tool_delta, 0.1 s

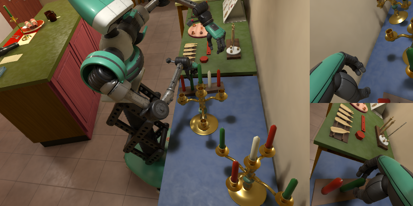R 40 883 1071, 0 100 1, 52 0 85, 25, tips 15 27 125, 24 67 125, 6 67 125, -10 40 66, -22 40 59. L 182 677 1012, 0 100 0, -62 0 79, 36, tips 15 -21 124, 23 -72 126, 6 -72 125, -10 -40 66, -22 -39 59. Base. Camera 1022, -15 70 70, 98 22 0

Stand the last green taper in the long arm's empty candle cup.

R500500500500500500491t500505500i500495500m500495500r500500500l500499499 Lt500500500i500500500m500500500r500500500l500500500
